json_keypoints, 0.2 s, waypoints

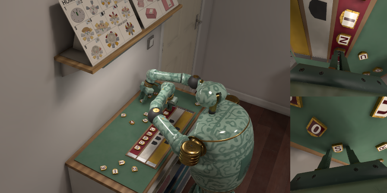R 709 -175 26, 18 34 -92, -89 46 0, 46. L 497 -209 39, 3 -27 -96, 99 10 0, 7. Base. Camera -316 1269 1407, 45 -65 -61, -81 -59 3
{"right": {"points": [688.3, -216.4, 136.7, 738.6, -190.2, 26.0, 680.3, -160.1, 26.1]}, "left": {"points": [493.6, -175.6, 154.5, 511.0, -207.2, 39.3, 483.8, -209.9, 39.1]}, "base": [0.0, 0.0, 0.000]}

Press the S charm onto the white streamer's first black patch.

{"right": {"points": [688.9, -216.6, 136.9, 721.4, -181.1, 26.2, 698.7, -169.4, 26.3]}, "left": {"points": [493.6, -175.8, 150.2, 511.4, -206.9, 34.8, 482.9, -209.7, 34.7]}, "base": [0.1, -0.2, 0.000]}
